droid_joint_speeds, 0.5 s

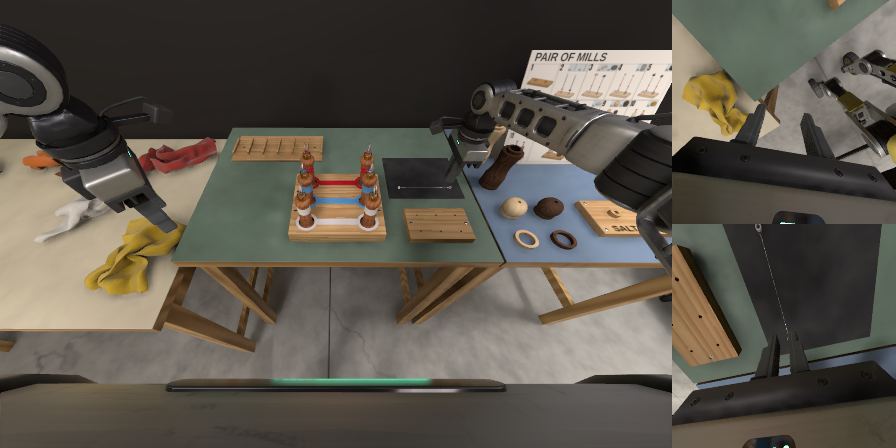R joints 76 33 -86 47 84 -79 -74, 582 -317 56, 0 0 -100, 100 -3 0, 14. L joints 60 71 -52 127 88 -104 2, 340 290 195, 0 0 -100, -76 -64 0, 50. Torso joints 477. Base. Head 0 55. Camera 113 0 490, 57 0 -82, 0 -100 0

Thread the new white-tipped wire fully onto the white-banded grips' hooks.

[-0.03, -0.05, 0.01, -0.12, 0.00, 0.03, -0.11, 0.88, 0.00, 0.00, 0.00, 0.00, 0.00, 0.00, 0.00, 0.55, 0.000, 0.000, 0.000, 0.000, 0.00, 0.00]
